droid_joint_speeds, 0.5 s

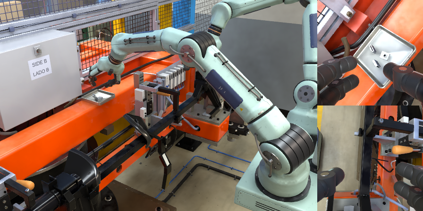R joints 19 9 33 109 -25 59 -4, 545 -153 1153, 24 34 -91, 97 0 26, 75, tips 0 -50 176, 15 48 178, -15 48 178. L joints -22 53 -20 56 -13 41 39, 907 91 1101, 63 -13 -76, -62 -67 -41, 36, tips 0 31 176, 15 -28 178, -15 -28 178. Torso joints 516. Camera -50 1080 1651, 49 -75 -44, -84 -54 0

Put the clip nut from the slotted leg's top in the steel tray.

[0.00, 0.00, 0.00, 0.00, 0.00, 0.00, 0.00, 0.51, 0.000, 0.000, 0.000, 0.000, 0.000, 0.000, 0.000, 0.000, 0.000, -0.21, -0.39, -0.10, 0.49, -0.06, -0.08, 0.09, 0.67, 0.000, 0.004, 0.000, 0.000, -0.004, 0.000, 0.000, -0.005, 0.000, 0.000]
